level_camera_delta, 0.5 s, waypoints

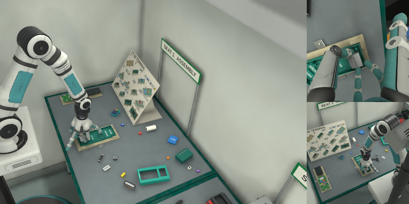R -309 1145 1038, -10 99 -6, -72 -3 70, 42, tips 0 -30 146, 108 -35 133, 15 21 145, -18 26 147, -107 -35 134. Base. Camera 1182, 5 64 77, 100 -7 0

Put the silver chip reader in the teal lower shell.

R500506500500500500485t500503499i500500500m500500500r502495498l501500501 B500500500
